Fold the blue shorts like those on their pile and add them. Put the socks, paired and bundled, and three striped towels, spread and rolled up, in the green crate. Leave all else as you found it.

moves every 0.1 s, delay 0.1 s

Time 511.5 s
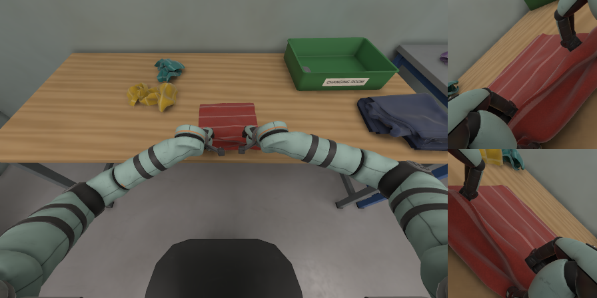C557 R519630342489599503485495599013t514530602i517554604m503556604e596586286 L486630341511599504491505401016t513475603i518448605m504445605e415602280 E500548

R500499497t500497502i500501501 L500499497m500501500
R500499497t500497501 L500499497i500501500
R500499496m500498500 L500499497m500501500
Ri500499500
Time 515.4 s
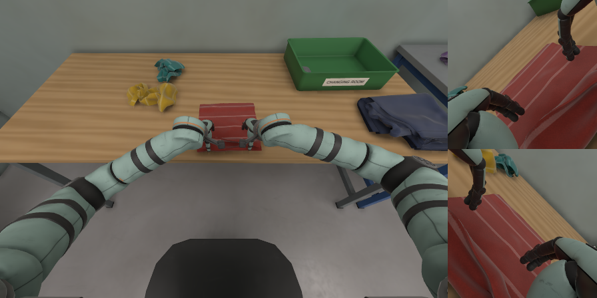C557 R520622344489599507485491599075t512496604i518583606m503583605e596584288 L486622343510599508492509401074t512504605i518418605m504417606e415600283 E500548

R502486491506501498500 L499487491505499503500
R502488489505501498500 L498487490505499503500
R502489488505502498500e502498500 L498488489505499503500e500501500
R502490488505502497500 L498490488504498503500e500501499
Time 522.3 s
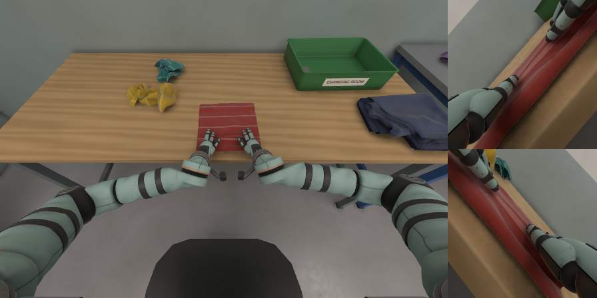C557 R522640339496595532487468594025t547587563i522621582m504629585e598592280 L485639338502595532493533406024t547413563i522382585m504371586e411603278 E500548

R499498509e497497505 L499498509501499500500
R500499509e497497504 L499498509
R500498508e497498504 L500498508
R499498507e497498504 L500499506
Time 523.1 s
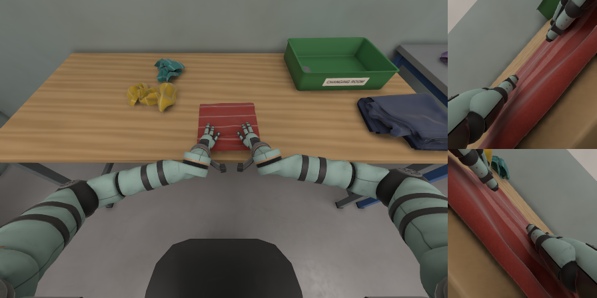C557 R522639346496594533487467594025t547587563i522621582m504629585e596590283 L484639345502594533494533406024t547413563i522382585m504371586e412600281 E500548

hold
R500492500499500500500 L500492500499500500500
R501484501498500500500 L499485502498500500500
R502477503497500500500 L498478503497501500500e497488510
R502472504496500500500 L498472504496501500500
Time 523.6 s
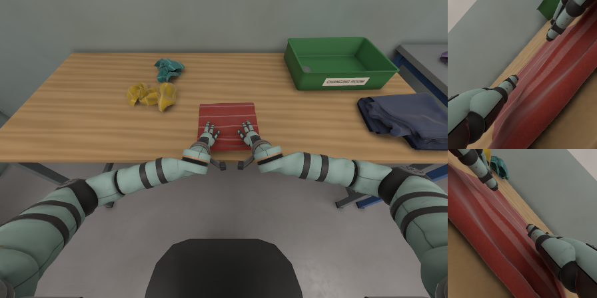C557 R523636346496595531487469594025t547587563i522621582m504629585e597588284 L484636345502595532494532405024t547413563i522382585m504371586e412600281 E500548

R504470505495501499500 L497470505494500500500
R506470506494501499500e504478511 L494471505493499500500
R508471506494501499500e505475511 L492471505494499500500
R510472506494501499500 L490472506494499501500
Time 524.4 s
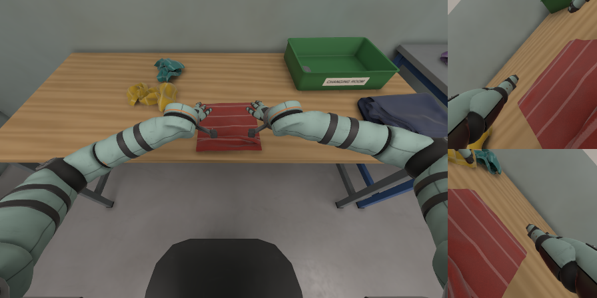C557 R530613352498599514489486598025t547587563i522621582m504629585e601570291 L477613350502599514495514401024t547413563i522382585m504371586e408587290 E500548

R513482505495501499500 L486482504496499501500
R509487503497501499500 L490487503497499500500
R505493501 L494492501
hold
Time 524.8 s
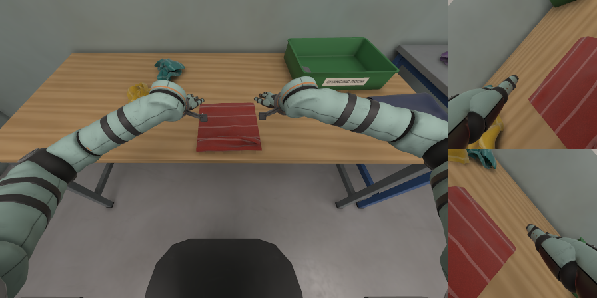C557 R536606354499600507490493599025t547587563i522621582m504629585e604563291 L471606352501600507496507400024t547413563i522382585m504371586e405581292 E500548

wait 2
Lt503501500i500499498
Lt516516509i499505505m500506505
Lt518540525i497516513m500515512
Lt500564537i496524516m500529517
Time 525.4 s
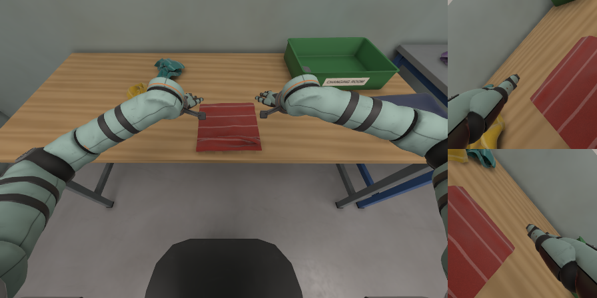C557 R536605354499600507490493599025t547587563i522621582m504629585e604563291 L470605352501600507496507400025t551415564i522384586m504372587e405581292 E500548

Lt465578535i497522513m500529514
Lt451564520m500522508
Lt463538506m500513503
Lt482520497m500507501
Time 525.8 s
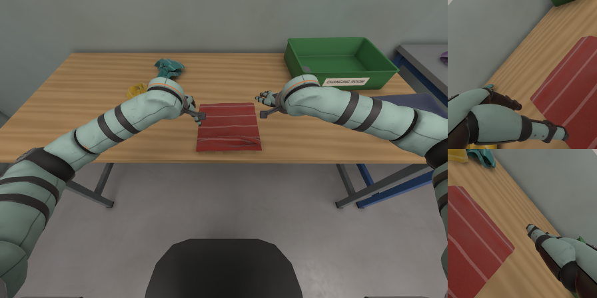C557 R536605354499600507490493599025t547587563i522621582m504629585e604563291 L470605352501600507496507400072t536491606i518410604m504404604e405581292 E500548

Lt492509497
Rt503499501i500499502m500500501 Lt494505498
Rt516484509i499492508m500495505
Rt518460525i497481517m500485513
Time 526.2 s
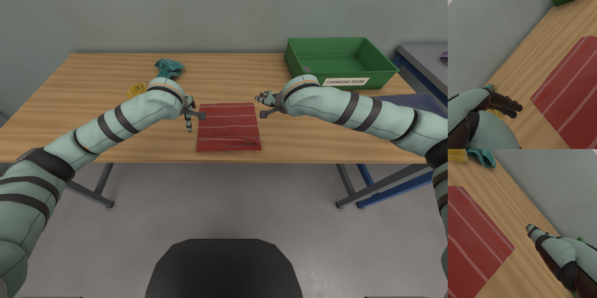C557 R536605354499600507490493599026t547587563i522621582m504629585e604563291 L470605352501600507496507400081t515510603i518411604m504410605e405581292 E500548

Rt500436537i496473519m500471517 Lt499500500
Rt465422534i497477513m500469514
Rt450435520m500478508
Rt462461506m500487503
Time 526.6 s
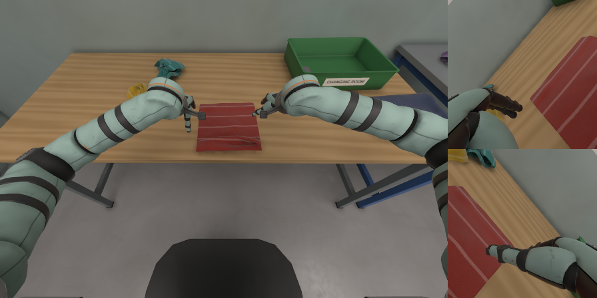C557 R536605354499600507490493599056t555530599i518594602m504603603e604563291 L470605352501600507496507400081t513511603i518411604m504410605e405581292 E500548

Rt482481498
Rt491492498
hold
hold
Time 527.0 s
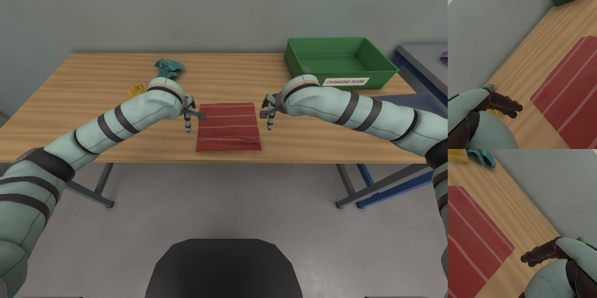C557 R536605354499600507490493599081t517491604i518585605m504590605e604563291 L470605352501600507496507400081t513511603i518411604m504410605e405581292 E500548

hold
B507499500
B521496500
L500501502499500500500 B534494501
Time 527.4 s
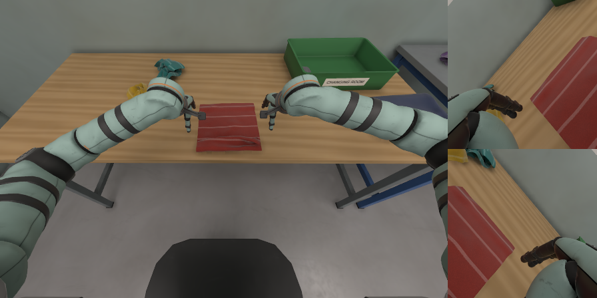C557 R536605355499600507490492599081t513489603i518585605m504590605e604563292 L471605353501600508496508400081t513511603i518411604m504410605e405581293 E500548

B542493501
B544492501
L500498500 B537493501
B525496501
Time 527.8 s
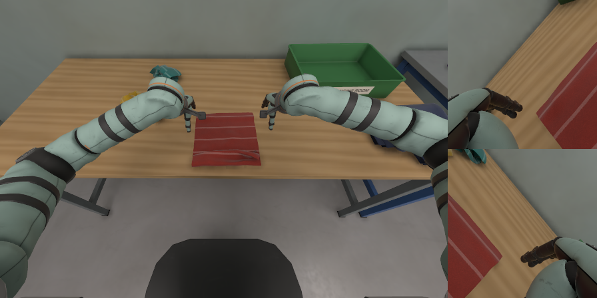C557 R536606354499600506490493599081t513489603i518585605m504590605e604563290 L470606352501600506496506400081t513511603i518411604m504410605e405581291 E500548

hold
hold
hold
hold
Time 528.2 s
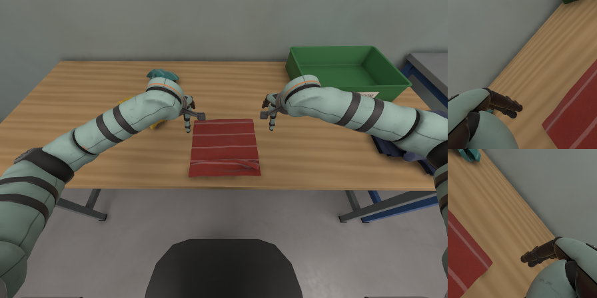C557 R536605353499600507490493599081t513489603i518585605m504590605e605563290 L470605351501600507496507400081t513511603i518411604m504410605e404581291 E500548

hold
hold
hold
hold
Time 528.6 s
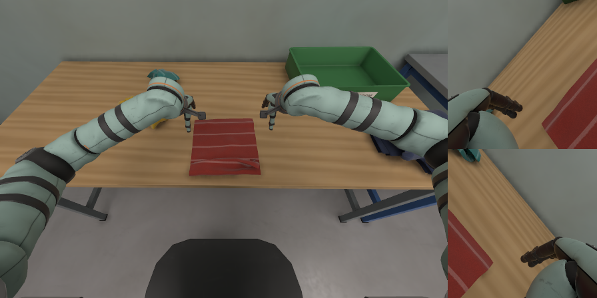C557 R536606354499600507490493599081t513489603i518585605m504590605e604563290 L470606352501600506496506400081t513511603i518411604m504410605e405581291 E500548

hold
hold
hold
hold
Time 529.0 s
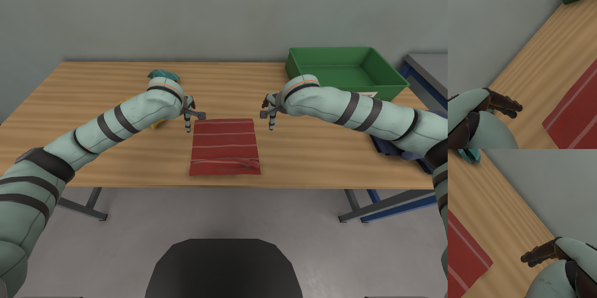C557 R536605354499600507490493599081t513489603i518585605m504590605e604563291 L470605352501600507496507400081t513511603i518411604m504410605e405581292 E500548

hold
hold
hold
hold
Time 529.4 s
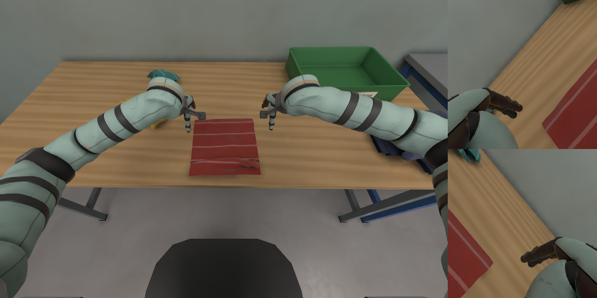C557 R536605354499600507490493599081t513489603i518585605m504590605e604563291 L470605352501600507496507400081t513511603i518411604m504410605e405581292 E500548

hold
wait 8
R497499501t500504501i500501500m500498500 L500499501t500496501i500501500m500501500
R495500503t500511501i500495500m500493500 L501500503t500488502i500507501m500507500
R493501505499500500500t500516501i500490500m500488500 L502501505t500483501i500512501m500512500
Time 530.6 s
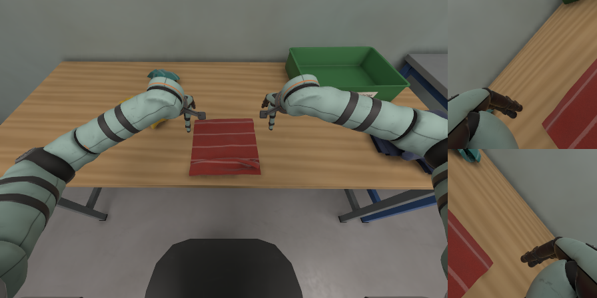C557 R535605355499600507490493599081t513490603i518585605m504590605e604563291 L470605353501600507496507400081t513510603i518411604m504410605e405581292 E500548

R492502506t500514501i500490500m500489500 L503502507499500500500t500485501i500510500m500512500
R491503506t500512500i500491499m500489500 L503503507t500488500m500512500
R491503506499501500500t500512500i500490500m500488500 L503503506499499500500t500488500i500507499m500512500
R491503506t500506500i500489500m500488500 L502503506t500494500i500510500m500512500
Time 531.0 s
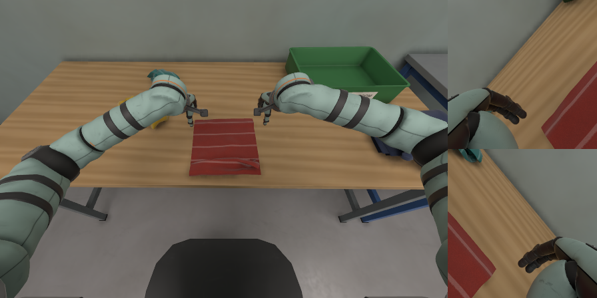C557 R532607357499600506490494599057t513506605i518574606m504577605e600564294 L472607356501600505496505400056t513493605i518425606m504424605e407581293 E500548

R492503506t500504500i500495500m500489500 L502503506t500495500i500511500m500507500
R492504506500500500500t500503500i500495500m500495500 L503504506500500500500t500497500i500504500m500505500
R492504506499500500500m500496500 L503505507499500500500t500501500i500502500m500501500
R492505506499500500500t499500500i500499500m500499500 L502505506t500494499i500504499m500503499
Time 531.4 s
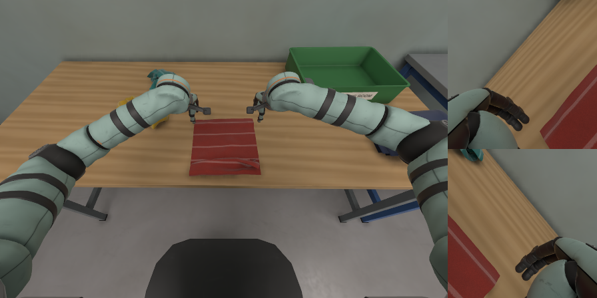C557 R529609361499600504491496600039t513513605i518565605m504564606e595566296 L473609359501600504497504400039t513486605i518435606m504435605e410581294 E500548

R492506506t500507499i500494499m500496499 L502505506499500500500t500499500i500503500m500502500
R493507505499501500500t500501500i500499500m499500500 L502506505t500493499i500505499m500503500
R494508504t500501500 L502507504499499500500t501484496i500511498m500506499
R494508503499501500500m500501500 L501509504t500501500i500499500m499500500
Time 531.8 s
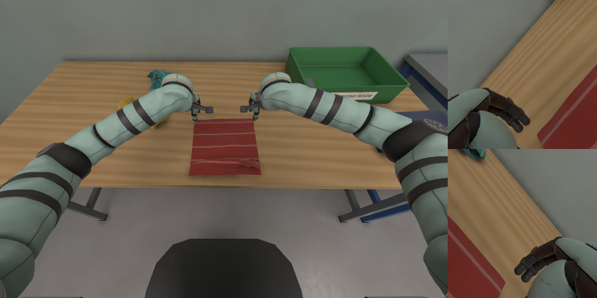C557 R525613364499600502492498600031t513518604i518561605m504562605e591568298 L474613362500600502497502400033t513483604i518438605m504437605e412582295 E500548

R495509503 L501509503i500497501m500499500
R497509502499500499500 L501510501499500500500t499510502i500494501m500497501
R499510500 L501510500
R500510499500500500500 L500510500
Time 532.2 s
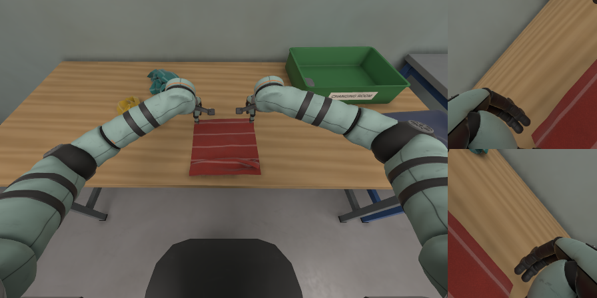C557 R523617365500600500492500600034t513516605i518562606m504562605e587570299 L474617364500600500498500400031t513482604i518438605m504438605e414583295 E500548

R500511499 L500511499500499500500
R500511499 L500511499
R500511499 L500511499500500500500
R500511498 L500511498
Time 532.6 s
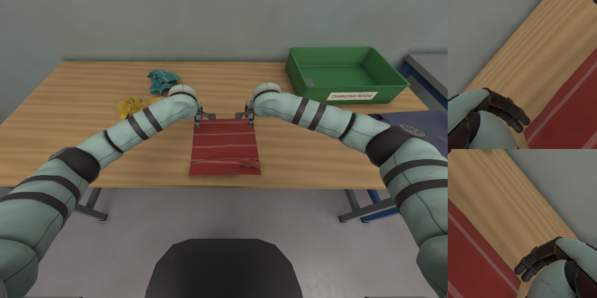C557 R523623366500600500493500600034t513516605i518562606m504562605e586573299 L474623364500600500499500400034t513484605i518438605m504437605e415585294 E500548

R500510499 L500510498
R500507499 L500507499
R500504499 L500505499
R500502499
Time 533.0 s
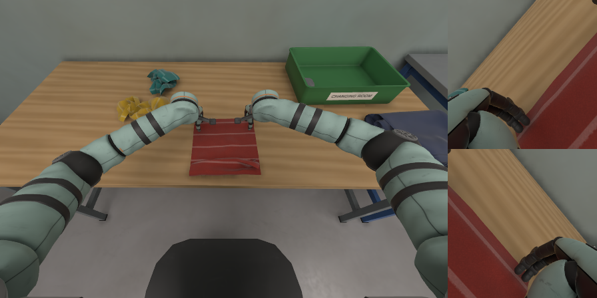C557 R523628365500600500492500600034t513516605i518562606m504562605e585575298 L475628364500600500499500400034t513484605i518438605m504437605e416587293 E500548

hold
hold
hold
R500500499 L499500499
R500502499 L499502499
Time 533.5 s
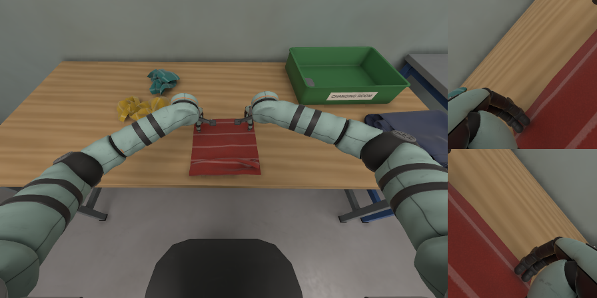C557 R523629365500600500492500600034t513516605i518562606m504562605e585576298 L475629364500600500499500400034t513484605i518438605m504437605e416588293 E500548

R500503498 L500503499
R500503498 L500503499
hold
L500499499
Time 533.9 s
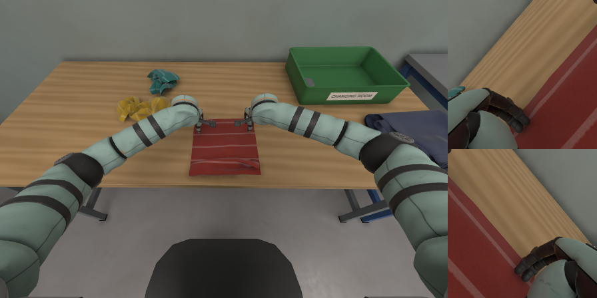C557 R523631365500600500492500600034t513516605i518562606m504562605e585577297 L474631364500600500499500400034t513484605i518438605m504437605e416588292 E500548

R499499499
R499500499 L500500499
R500500499
R500501499 L500501499
